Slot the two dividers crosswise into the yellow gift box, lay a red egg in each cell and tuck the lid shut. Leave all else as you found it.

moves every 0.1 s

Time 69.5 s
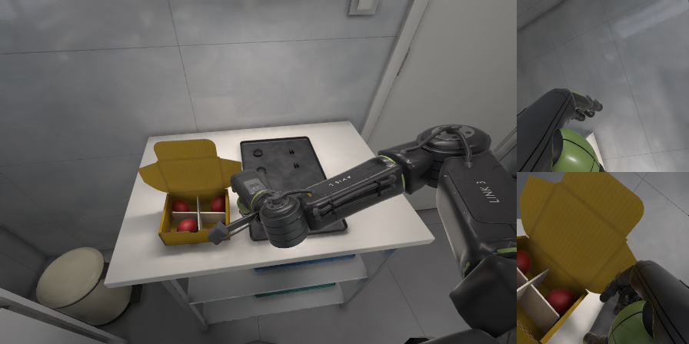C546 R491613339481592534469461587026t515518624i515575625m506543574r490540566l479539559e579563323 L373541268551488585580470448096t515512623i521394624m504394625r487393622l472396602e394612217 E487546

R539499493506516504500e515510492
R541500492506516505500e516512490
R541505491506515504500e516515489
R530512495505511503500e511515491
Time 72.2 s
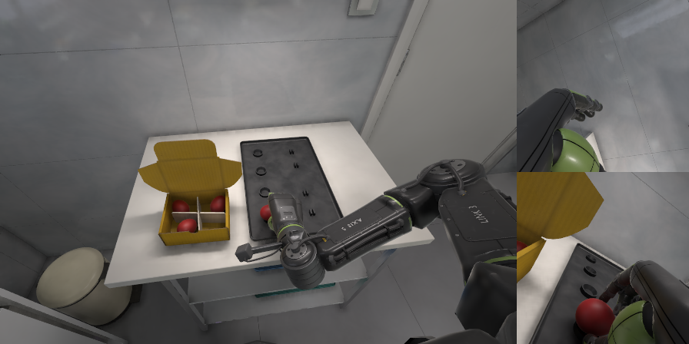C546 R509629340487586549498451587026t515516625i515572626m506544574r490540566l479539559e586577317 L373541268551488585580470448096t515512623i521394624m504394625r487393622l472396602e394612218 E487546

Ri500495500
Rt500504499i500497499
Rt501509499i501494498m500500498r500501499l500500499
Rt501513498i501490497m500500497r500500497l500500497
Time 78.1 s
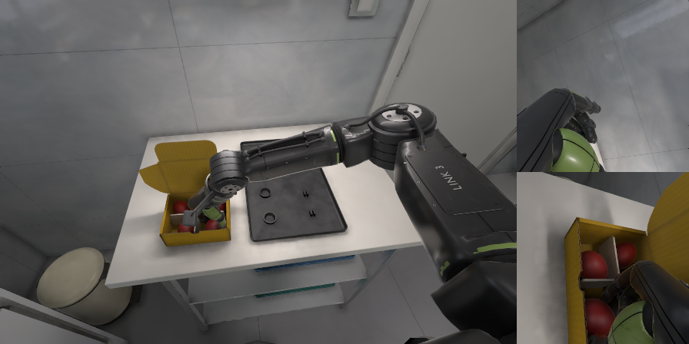C546 R472630332518598490415521549024t515518624i515570625m506545563r490543556l478542551e558557329 L373542268551488585580470448078t515512623i517395624m505442608r488435615l474423609e395612218 E487546

Lm501507480r502513465l504524457
Lm500502493r501501488l500503472
Lm500501495l500500492
Rt499508499i501491498 Lt500495501i500509501m500500496r500499496l500500496
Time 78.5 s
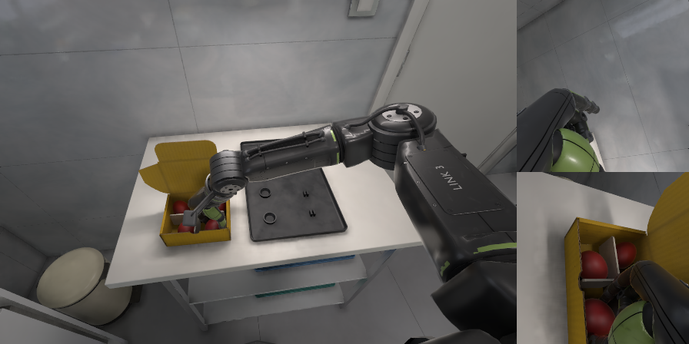C546 R472630332518598490415521549024t515518624i515570625m506545563r490543556l478542551e558557329 L373542268551488585580470448071t515512623i515395624m506457577r490460570l479461562e395612218 E487546

Rt500503500i501497500 Lt500488501i500516501
R502497499t500499500i500501500 Lt500485501i500515501
R502491498t501498500i500503500 Lt500487500i500513500
R500483499e499487501 Lt500488500i500513500
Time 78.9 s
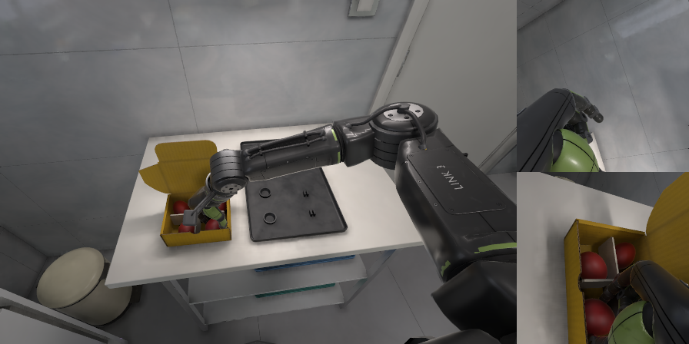C546 R472629332518598490415521549026t515517624i515572626m506545563r490543556l478542551e559556329 L373542268551488585580470448049t515498624i515412625m506456574r490460566l478461560e395612217 E487546

R499474499t500499500i500502500m500500501 Lt500487500i500512500
R500468497t500502500i500502500m500499505r500499502l500499501 Lt500488500i500512500
R502461496m500500506r500498506l501498505 Lt500490500i500511500
R505460494m500500506r500499504l500498504 Lt500491500i500505500
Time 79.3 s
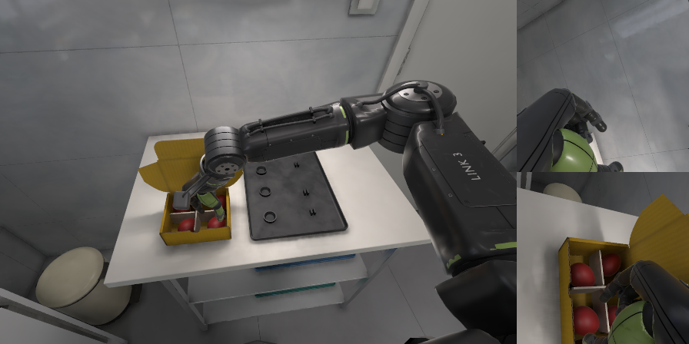C546 R471616331518598490415520549027t515517624i515574626m506544566r490542557l478541552e560547329 L373541268551488585580470448027t515483624i515427625m506456574r490460566l479461560e394611217 E487546

R508467491m500500506r500497504l501498504 Lt500495500
R510478489m500499505r500498504l501498503 Lt500491498i501512497m500500499r500500499l500499499
R507489492 Lt500497500i500502500m501500500r500501500
R503496496l500500502 Lt501489498i501510498m500500499r500500499
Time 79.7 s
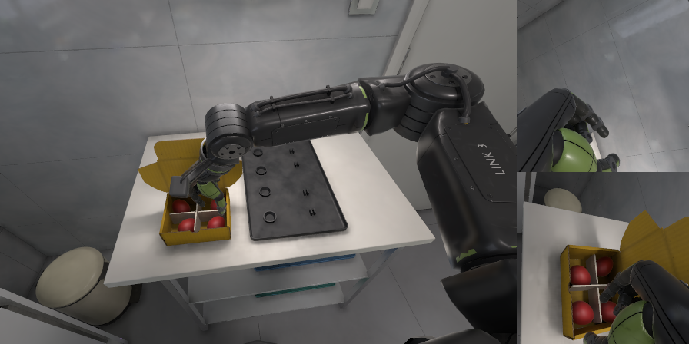C546 R474603327518598490415520549026t515518624i515575626m506543574r490539564l479538557e563541328 L373541268551488585580470448011t515473624i516437624m506457574r490460566l478461559e394611218 E487546

R501499499r500501502 Lt502477493i503520493m500500497r500500497l501500498
Lt499502501i499496501m500500501r500500501l501500501
Rl500501501 Lt499510503m500500502r500500501
hold
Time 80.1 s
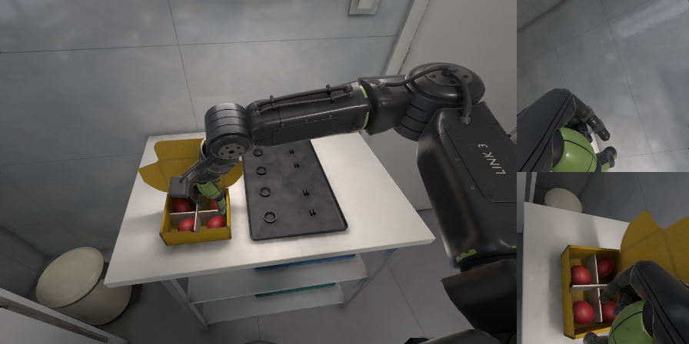C546 R474603327518598490415521549026t515518624i515575626m506543574r490540566l478538559e563541328 L373541268551488585580470448007t515469624i516438625m507457574r490460566l479461559e394611217 E487546

L502498499
L503497499
hold
hold
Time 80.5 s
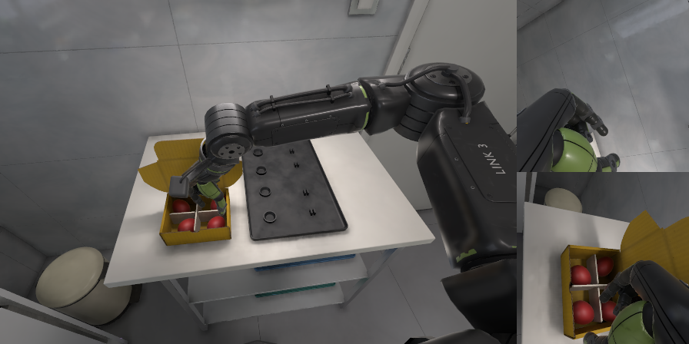C546 R474603327518598490415521549026t515518624i515575626m506543574r490540566l478539559e563541328 L374540268551488585580470448014t515474625i515433625m506456574r490460566l479461560e394611217 E487546

hold
B498501498
B488507492
B476515483
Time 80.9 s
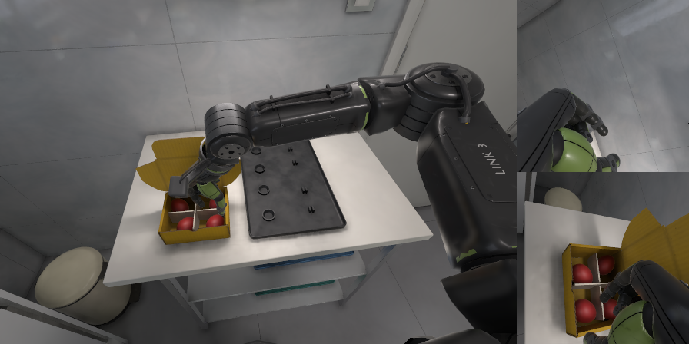C546 R474604326518598489415521549026t515518624i515575626m506543574r490540566l478539559e562541327 L374540268551489585580470448014t515474625i515433625m506456574r490460566l479461560e393611216 E487546

B467520478
B467520478
B475515483
B489507492
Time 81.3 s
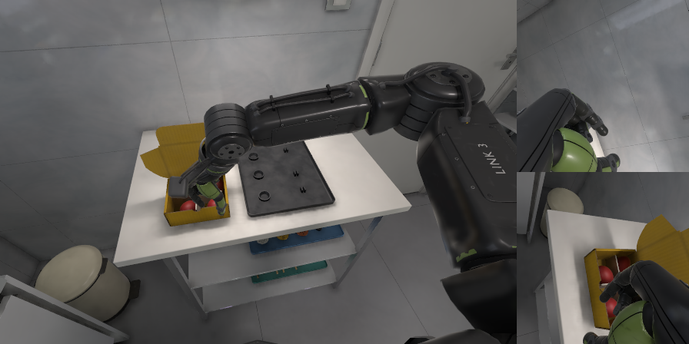C545 R474603328518598491415520549026t515518624i515575626m506543574r490540566l478539559e563541332 L374540269551487585580470448014t515474625i515433625m506456575r490460566l479461560e395611221 E487546

L504499510
hold
hold
hold
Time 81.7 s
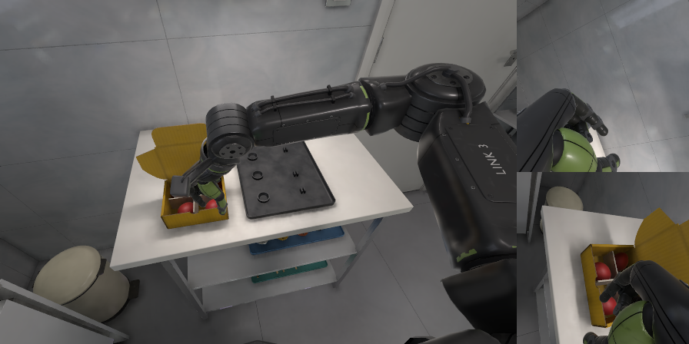C546 R474604327518598489415521549026t515518624i515575626m506543574r490540566l478539559e563541326 L374540268551489585580470448014t515474625i515433625m506456575r490460566l479461560e393611216 E487546

hold
hold
hold
hold
